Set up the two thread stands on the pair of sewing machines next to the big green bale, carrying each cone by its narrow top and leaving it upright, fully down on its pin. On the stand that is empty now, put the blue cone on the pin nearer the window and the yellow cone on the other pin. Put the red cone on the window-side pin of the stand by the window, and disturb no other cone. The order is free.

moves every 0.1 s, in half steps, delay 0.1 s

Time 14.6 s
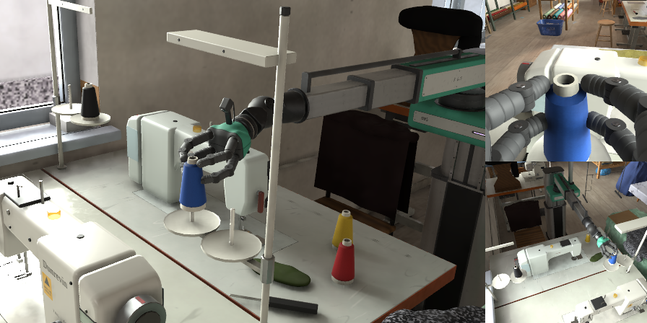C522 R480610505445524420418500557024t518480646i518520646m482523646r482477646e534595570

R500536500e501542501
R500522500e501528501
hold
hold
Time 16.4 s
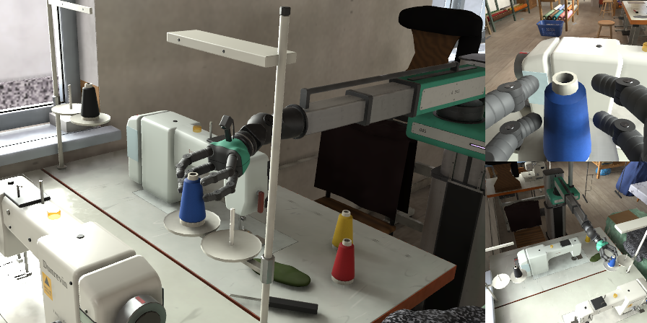C522 R480618504445523420418500557044t519470646i518530647m482532647r482469647e534604570

Rt500498500i500502500r500499500
R507500510t500495500i500505500m500503500r500496500
R517500526t500496500
R532500541m500503500
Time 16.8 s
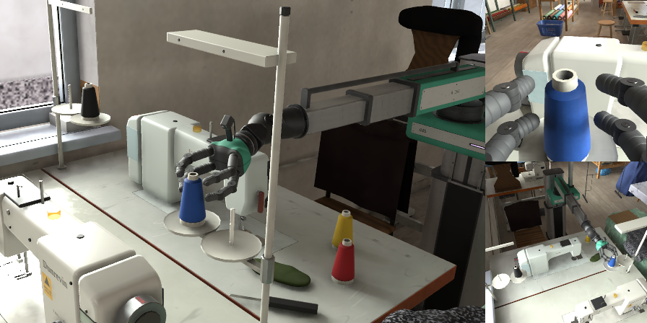C522 R481618506445523420418500557052t519466646i518534647m482533647r482467647e534604571

R545500551500498500500
R559500560500494500500r500499500
R571500564500490500500
R580500564500488500500
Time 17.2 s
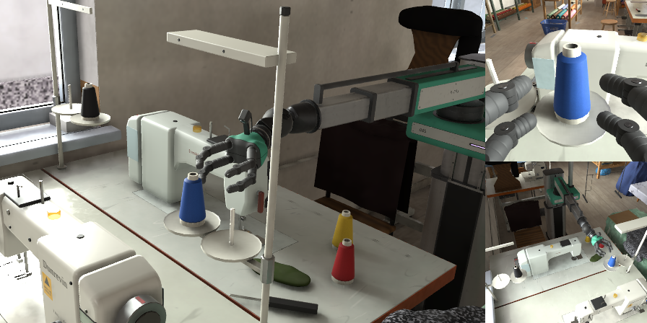C522 R493618518447523418416500554055t519465646i518536647m482535647r482465646e543604582

R583500562500486500500
R581500560500484500500
R583500559500482500500
R583500556500480500500
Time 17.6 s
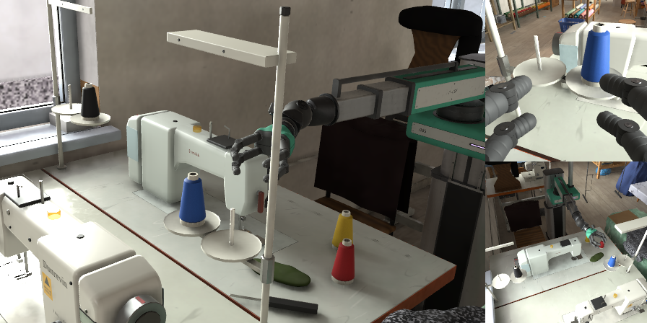C522 R511618532456522413411500545055t519465646i518536647m482535647r482465646e557604599

R583500559499478501500
R580500562499476501500
R579500563500476500500
R576498566500476500500
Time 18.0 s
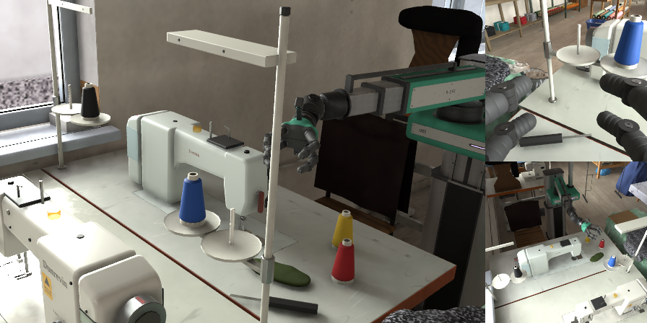C522 R530617545472521407404500529055t519465646i518536647m482535647r482465646e567604615

R573498569500476500500
R570498571501476499500
R569498573501474499500
R566500576499476499500
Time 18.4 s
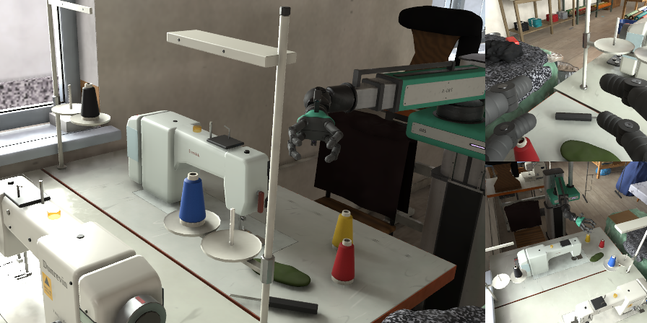C522 R547617561489522403401500511055t519465646i518536647m482535647r482465646e575604631

R564502577499478499500
R561500571500478500500
R553498563500480500500
R540500550500486500500
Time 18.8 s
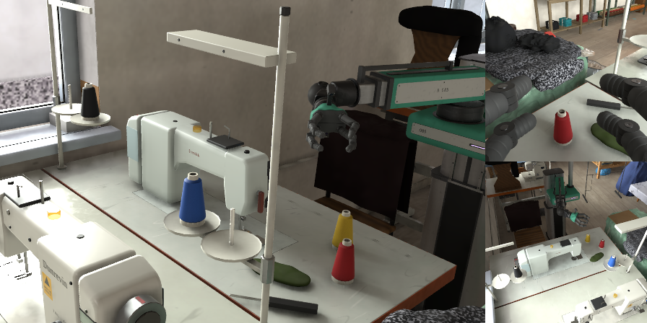C522 R562617578505520402400500494055t519465646i518536647m482535647r482465646e581604646

R531500540500488500500
R524500530501490499500
R517500520501494499500
R510500510
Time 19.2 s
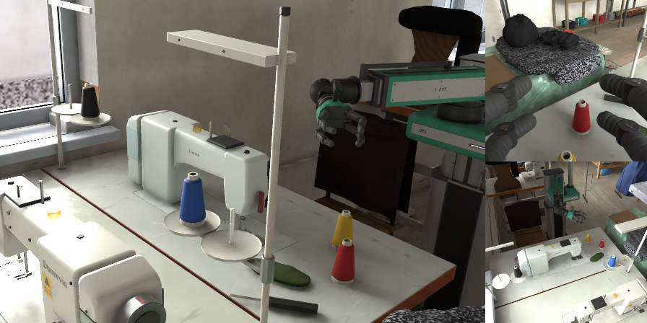C522 R568617586513520403401500486055t519465646i518536647m482535647r482465646e583604654

hold
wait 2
R500504500
R500512500e500510500
R500524500e500524500
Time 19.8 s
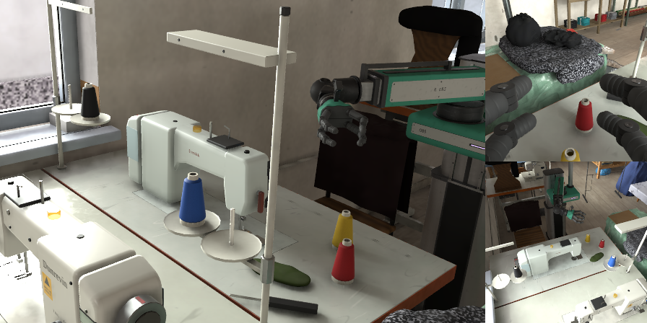C522 R569617587514521403401500486055t519465646i518536647m482535647r482465646e584604655

R500534500e500536500
R500542500e500540500
R500552500e499542499
R500554500e499544499
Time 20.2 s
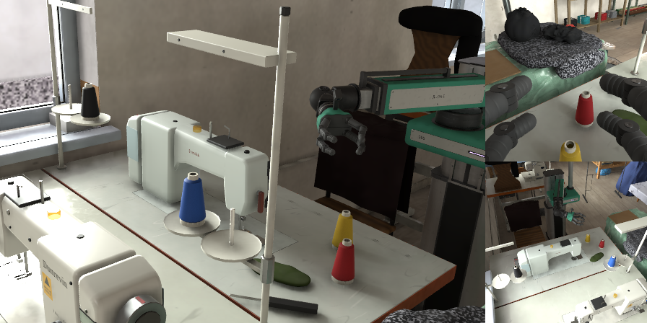C522 R569624587514521403401500486055t519465646i518536647m482535647r482465646e584611655

R500550500e499542499
R500550500e499542499
R500550500e499542499
R500548500e500542500
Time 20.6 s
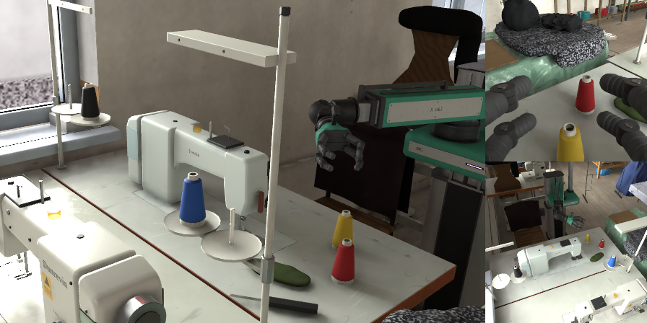C522 R569635587514522404401500486055t519465646i518536647m482535647r482465646e584621655

R500550500e499542499
R500548500e499542499
R500546500e500542500
R500548500e500542500
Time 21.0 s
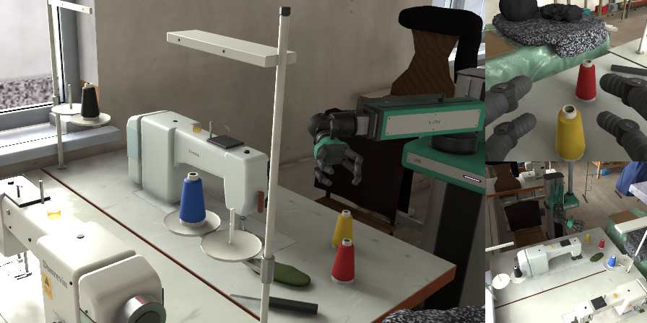C522 R569645587514522404401500486055t519465646i518536647m482535647r482465646e584631655

R500550500e499542499
R500548500e499542499
R500548500e500542500
R500548500e500542500
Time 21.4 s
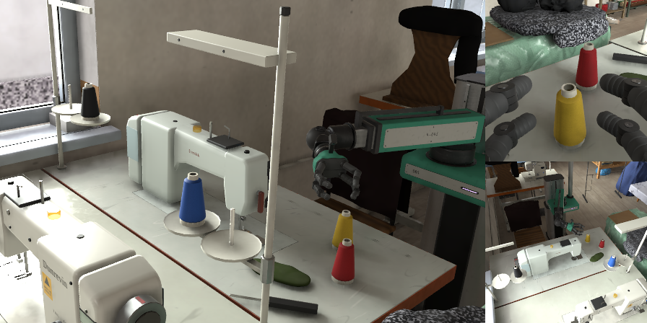C522 R569655587514522404401500486055t519465646i518536647m482535647r482465646e584641655

R500546500e500542500
R500540500e499542501
R500530500e499536501
R500518500e499520501
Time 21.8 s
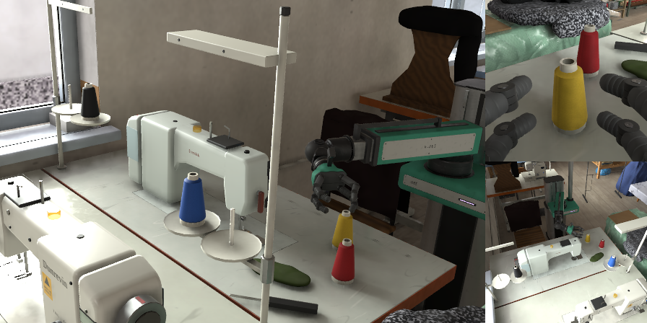C522 R569665587514521403401500486055t519465646i518536647m482535647r482465646e584653655

hold
hold
R499498487
R502500473
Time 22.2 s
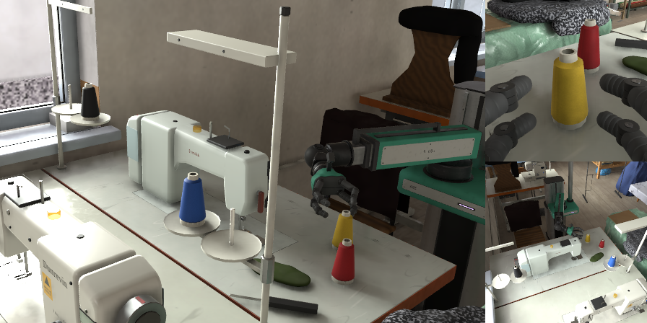C522 R569667587514521403401500486055t519465646i518536647m482535647r482465646e584654655

R503502460
R505500453
R503500455
R503500466t500504500i500496500m500496500r500504500
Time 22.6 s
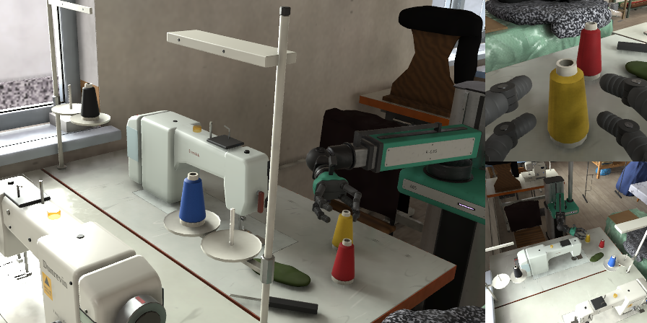C522 R570667578514521403401500486055t519465646i518536647m482535647r482465646e584654648

R502500476i500495499m500495499r500505499
R502500484t500503500i500497500m500497500r500503500
R501500493t500503499i500495499m500495499r500505499
R501500499t499500500i500500501m500500501r500500501
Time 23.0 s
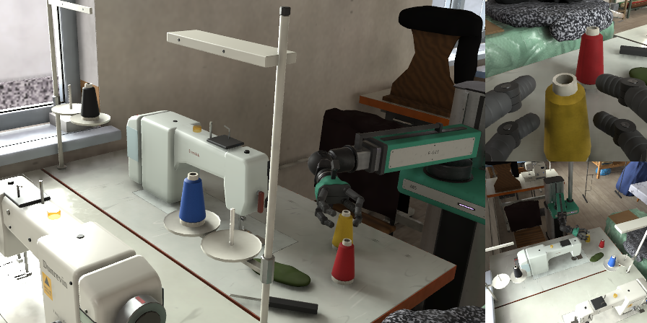C522 R570667572514521403401500486048t519468647i518532646m482532646r482468646e584654643

Rt500504500i500497500m500497500r500503500
Ri500496501m500496501r500504501
Rt500504500i500495500m500495500
Rt500504500i500495500m500495500r500505500
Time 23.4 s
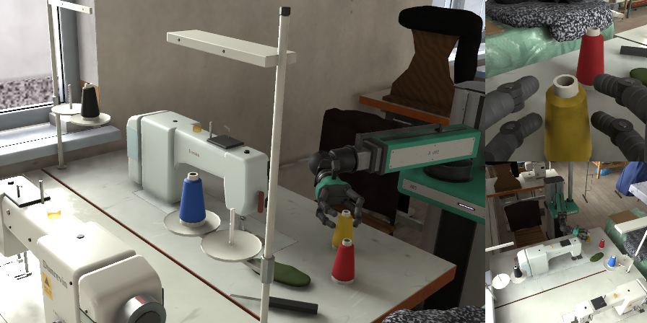C522 R571667572514521403401500486042t518471646i518529647m482529647r482471646e584654643

Rt500504500i500495500m500494500r500505500
Rt500504500i500495500r500505500
Rt500504500i500495500m500499500r500502500
Rt500504501i500495500r500500499
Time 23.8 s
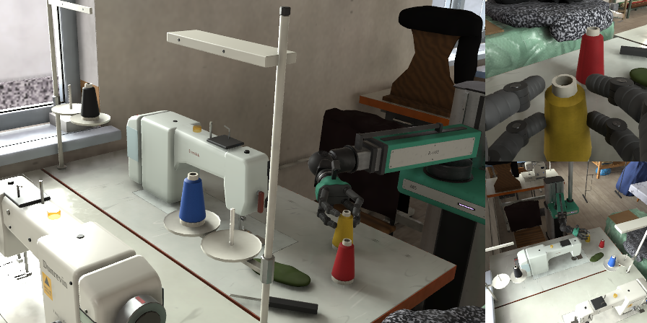C522 R571667572514521403401500486031t518476646i518523647m482525647r482475647e584654643

Rt500504500i500495500m500500499
Rt500501500i500498499m500496499r500503499
Rt500505498i500492497m500489497r500510498
Rt500509496i500486495m500483495r500516496
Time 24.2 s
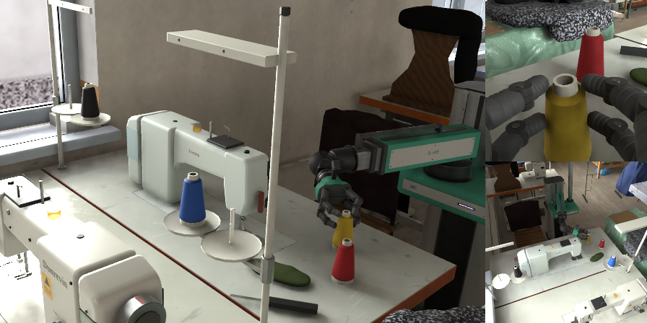C522 R571667572514521403401500486026t518479647i518521647m482525647r482475646e584654643

Rt500512496i500483494m500481494r500518495
Rt500511496
Rr500517494
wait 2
R500498500
R500492500e500492500
R500484500e499482499
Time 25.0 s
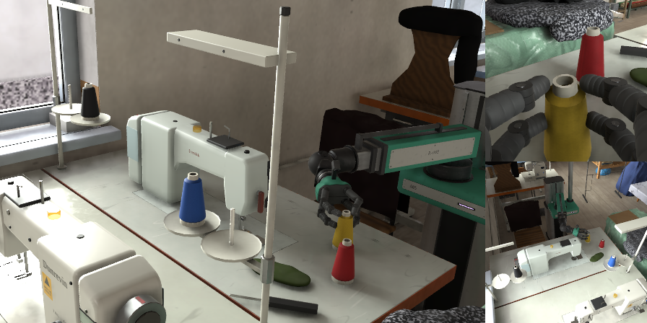C522 R571667572514521403401500486023t518480646i518519646m482523647r482477646e584654643

R500474500e499474499
R500466500e499466499
R500460500m500486496e500460500
R500454500e500458500
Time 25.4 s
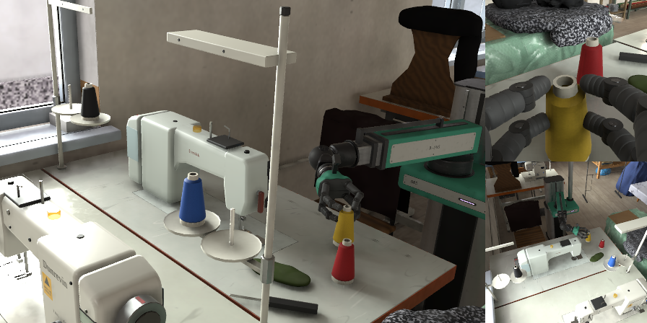C522 R571661572514521403401500486023t518480646i518519646m482521646r482478646e584649643

R500446500e499458501
R500446500e499456501
R500448500e500458500
R500450500e500458500
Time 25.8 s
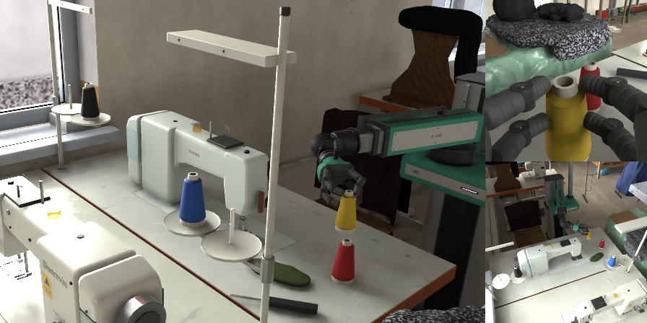C522 R571651572514519403401500486023t518480646i518519646m482521646r482478646e584639643

R500452500504500501500e500458500
R500454500e500458500
R500454500e500458500
R500452500e500458500
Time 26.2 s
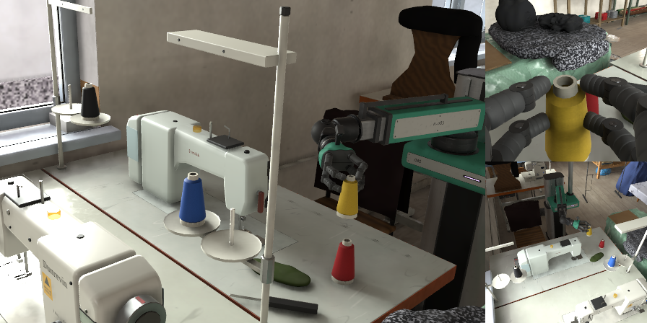C522 R571641572514519403401500486023t518480646i518519646m482521646r482478646e584629643

R500452500e500458500
R500452500e500458500
R500452500e500458500
R500450500e500458500
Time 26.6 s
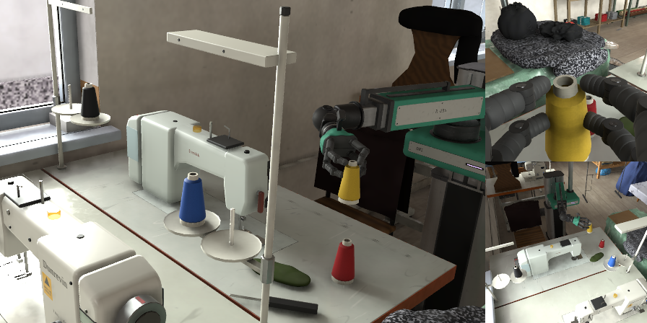C522 R571631572514520403401500486023t518480646i518519646m482521646r482478646e584619643

R500452500e500458500
R500450500e499458501
R500450500e500458500
R500452500e500458500
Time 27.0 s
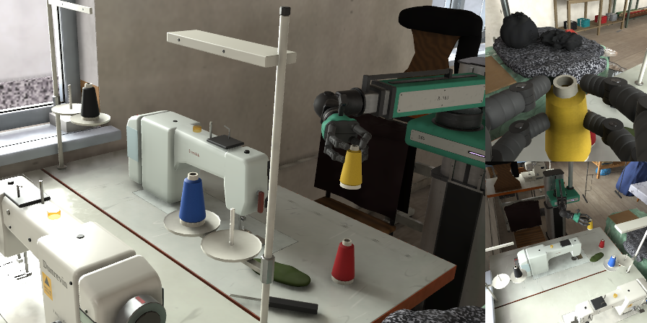C522 R571621572514519403401500486023t518480646i518519646m482521646r482478646e584609643

R500452500e500458500
R500452500e500458500
R500452500e500458500
R500452500e500458500
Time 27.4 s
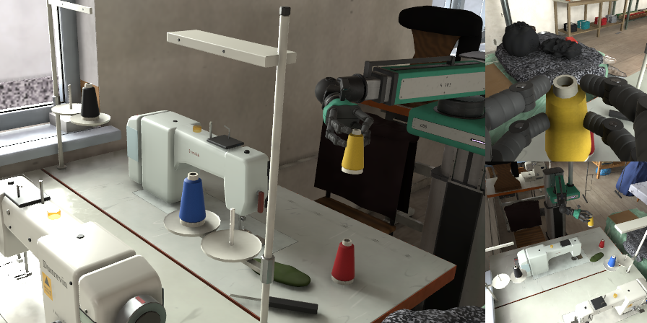C522 R571611572514519403401500486023t518480646i518519646m482521646r482478646e584599643

R500452500e500458500
R500450500e500458500
R500454500e500458500
R500462500i500483493m500487496e500458500
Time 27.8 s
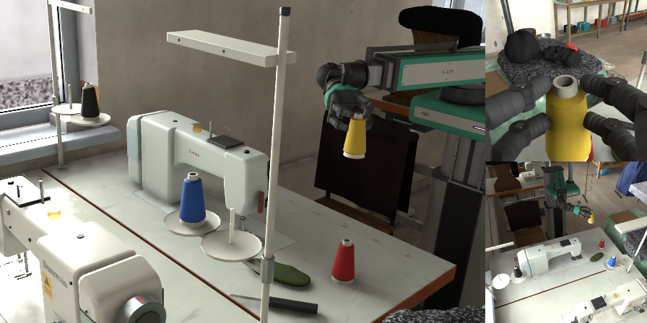C522 R571601572514519403401500486023t518480646i518519646m482521646r482478646e584589643

R500470500e500464500
R500480500e500478500
R500490500e500490500
hold
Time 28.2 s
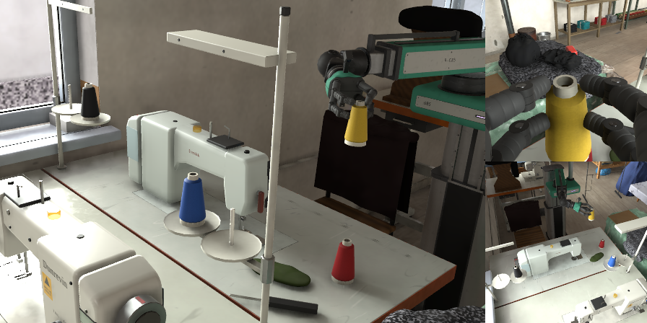C522 R570594572514521403401500486023t518480646i518519646m482521646r482478646e584581643

hold
hold
R487500487500502500500
R475500471500504500500
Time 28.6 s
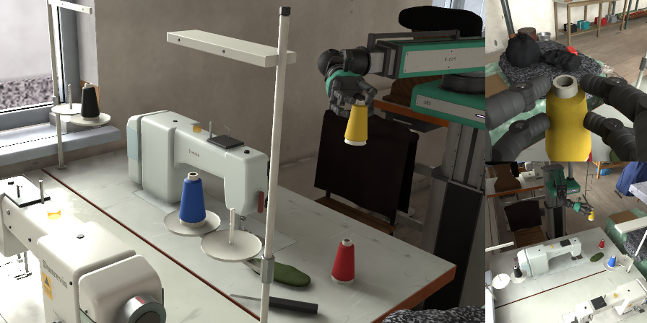C522 R570594572514521403401500486023t518480646i518519646m482521646r482478646e584581643

R462500456500508500500
R453500443500510500500
R443502430500512500500
R434502424500514500500
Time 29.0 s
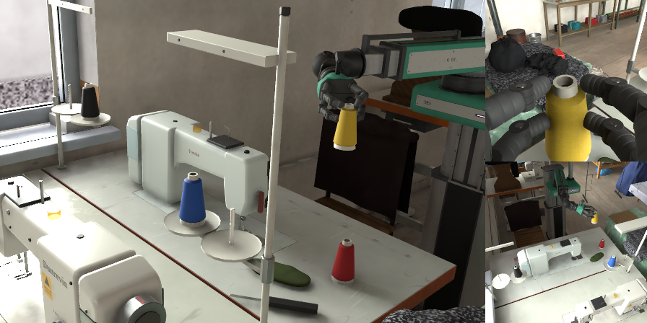C522 R561594561508521403400500492023t518480646i518519646m482521646r482478646e579581635

R434502422500516500500
R436502420500516500500
R436502417500516500500
R436502417500518500500
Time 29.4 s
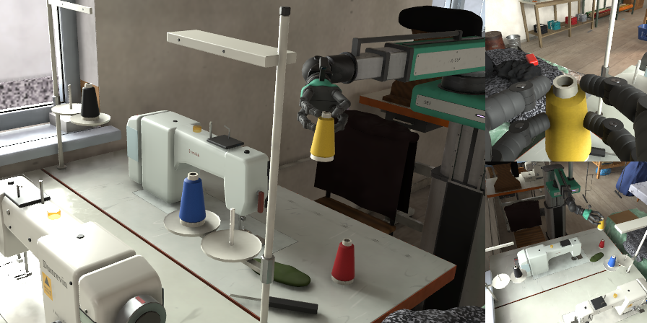C522 R544594540495522403400500505023t518480646i518519646m482521646r482478646e568581614

R436500420500518500500
R437500419500518500500
R436502417500518500500
R439502417501518501500
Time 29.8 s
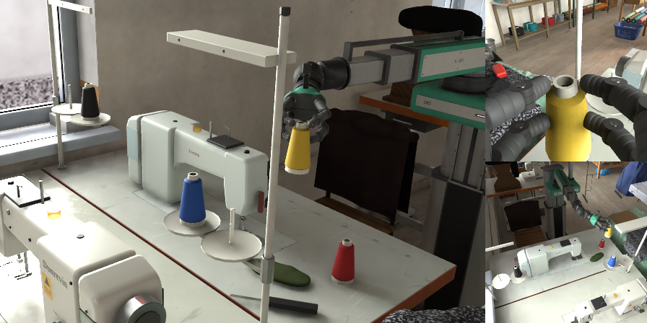C522 R531595524484523404401500517023t518480646i518519646m482521646r482478646e562581601

R439502417501518501500
R439500417500520500500m500488497r500517494
R437500416500520500500
R441502417500520500500
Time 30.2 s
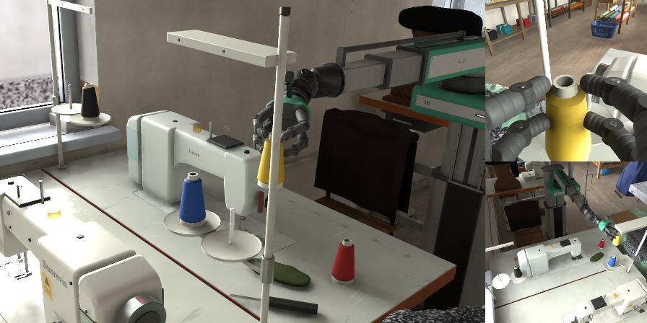C522 R517595505470523408405500531023t518480646i518519646m482521646r482479646e554581582

R447502426500518500500
R453500434500516500500
R461500449500514500500
R472500460500512500500
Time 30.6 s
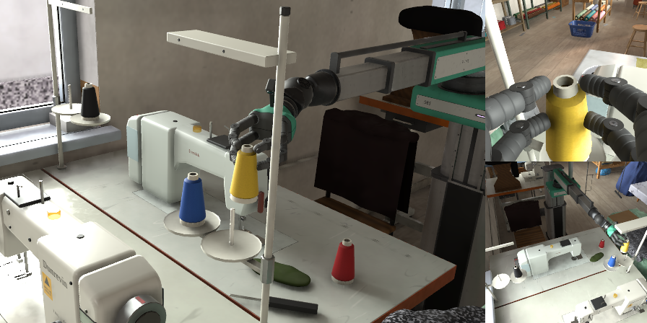C522 R505595490458524412410500543023t518480646i518519646m482522646r482479646e548581563

R481500472500508500500
R487500481500506500500
R493500490
hold
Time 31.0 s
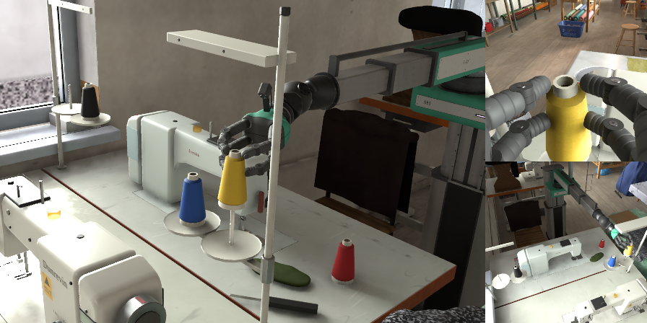C522 R500596484453524415412500548023t518480646i518519646m482522646r482479646e546581554

hold
hold
R501504501
R500516500e500516500
R500532500e500532500
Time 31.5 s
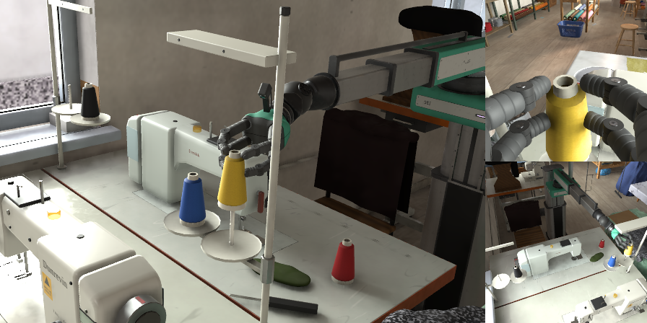C522 R500596484453524415412500548023t518480646i518519646m482522646r482479646e547581554

R500546500e500540500
R500554500e499544499
R500556500e499544499
R500550500e499542499
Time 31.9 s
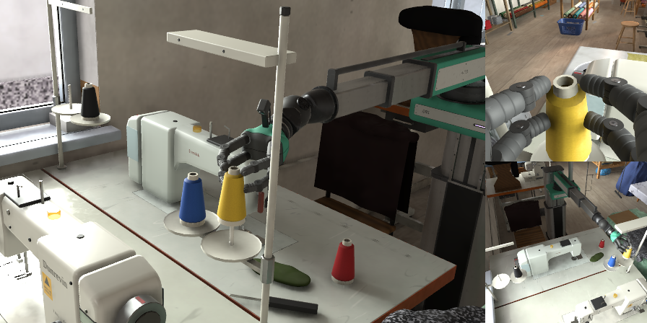C522 R500605484453525415412500548023t518480646i518519646m482522646r482479646e546590554

R500548500e500542500
R500542500e500542500
R500528500e501536501
R501512501
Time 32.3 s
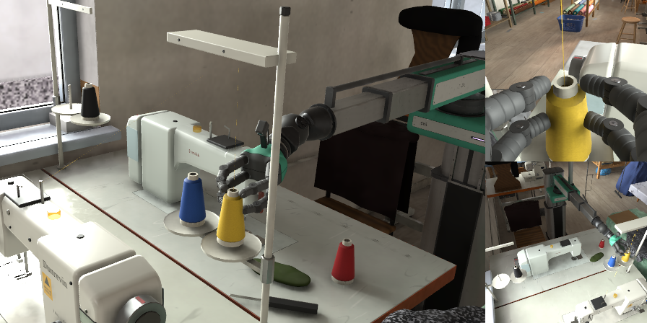C522 R500615484453525415412500548023t518480646i518519646m482522646r482479646e546600554

hold
hold
hold
R500500500
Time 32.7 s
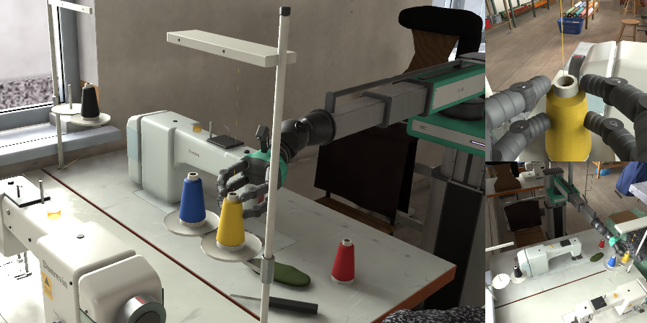C522 R500616484453524415412500548023t518481646i518520646m482522647r482479646e547602554

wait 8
Rt500506498i500489496m500492498r500510497
Rt500501500i500498500m500499500r500502500
Rt500499500i500501500m500501500r500499500
Rt500497500i500502500m500502500r500498500
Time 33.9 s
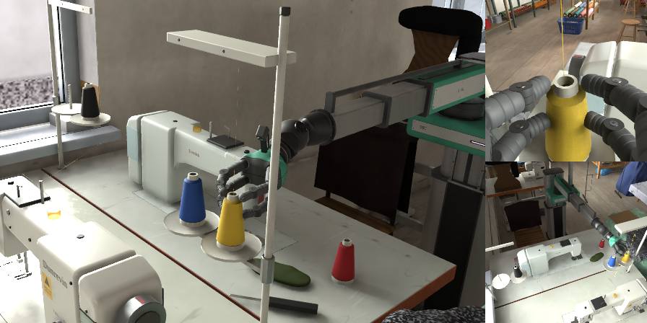C522 R500616484453524415412500548025t518480646i518521647m482522647r482478647e547602554

Rt500496500i500503500m500503500r500497500
Rt500494500i500507500m500506500r500494500
Rt500492501i500509500m500508500r500492500
hold
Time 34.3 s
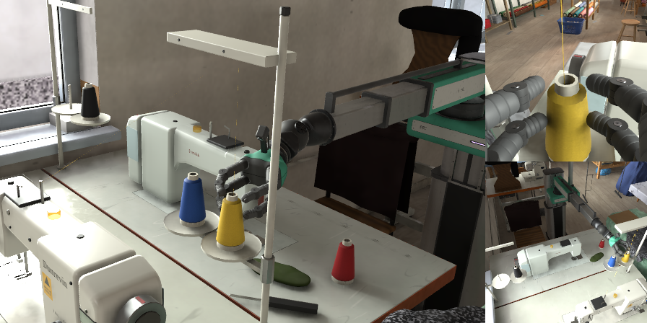C522 R500616484453524415412500548036t518474646i518526647m482527647r482473647e547602554

Rt500496500
Rt500498500
hold
Rt500499500
R503500506t500495500i500504500m500504500r500496500
R511502520
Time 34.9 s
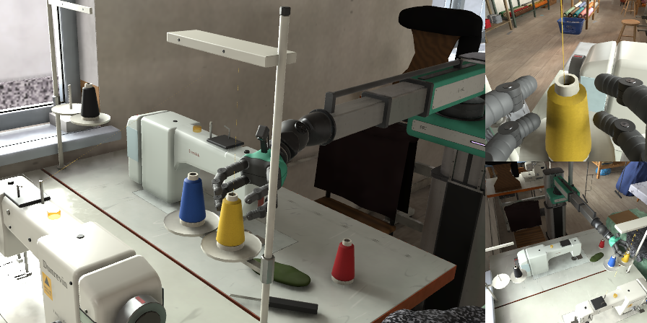C522 R500616484453524415412500548047t518469647i518532647m482532647r482468647e547602554

R521502536
R532500550500498500500t500499500
R543500561
R556500571500496500500
